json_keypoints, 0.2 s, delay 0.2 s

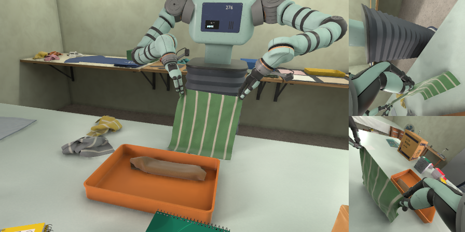R 434 -106 231, -12 24 -96, 96 29 -5, 0, tips 15 37 104, 19 43 106, 5 28 99. L 433 127 233, 38 -45 -81, 91 32 26, 0, tips 13 -39 104, 19 -42 106, 4 -41 106. Base. Camera 1283 77 470, -90 -22 -37, -25 97 3
{"right": {"points": [448.5, -133.8, 346.3, 424.5, -108.4, 231.1, 443.6, -102.6, 230.1], "thumb": [15.0, 37.0, 104.5], "index": [18.7, 43.0, 105.8], "middle": [4.7, 27.9, 99.2]}, "left": {"points": [386.5, 180.9, 330.5, 441.7, 130.7, 236.0, 423.5, 124.3, 230.8], "thumb": [12.8, -39.0, 103.8], "index": [19.2, -42.2, 105.6], "middle": [4.0, -40.8, 106.0]}, "base": [0.0, 0.0, 0.000]}

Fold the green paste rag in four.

{"right": {"points": [421.8, -130.3, 308.3, 386.4, -108.5, 195.3, 405.4, -103.1, 192.2], "thumb": [18.7, 73.9, 79.1], "index": [13.4, 14.0, 88.1], "middle": [5.1, 25.5, 97.2]}, "left": {"points": [356.3, 182.6, 295.8, 404.0, 131.6, 197.6, 385.8, 123.6, 195.0], "thumb": [17.6, -68.9, 85.9], "index": [14.3, -17.2, 91.3], "middle": [4.2, -28.5, 98.8]}, "base": [0.0, 0.1, 0.001]}
